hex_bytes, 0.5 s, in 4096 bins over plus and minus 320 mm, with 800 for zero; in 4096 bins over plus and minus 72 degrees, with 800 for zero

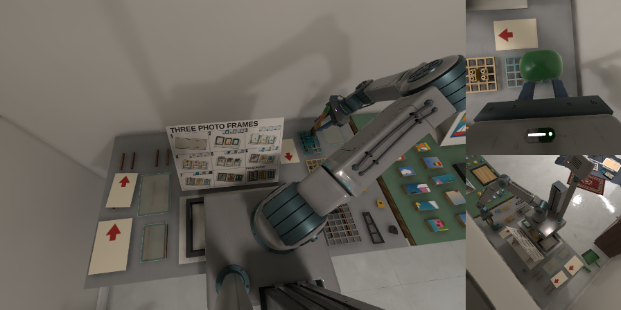R 398 714 536, -45 90 1, -11 -6 99, 35. Base. Head -6 62. Camera 797, 0 88 47, 100 0 0

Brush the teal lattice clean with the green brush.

82673E7B48017F87FDC67800800801800800
